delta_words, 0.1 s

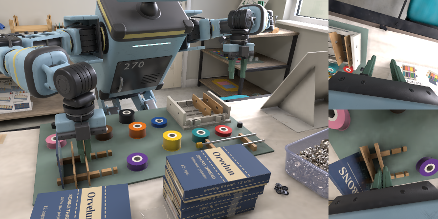R -192 411 560, 0 100 0, 94 0 35, 3. L 295 328 1000, 6 99 -16, 94 0 35, 40. Base. Camera 454, 1 44 90, 100 -2 0

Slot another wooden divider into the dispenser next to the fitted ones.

R right 1 up 23 away 1 tipaway 0 close 3 L right 0 B500500500
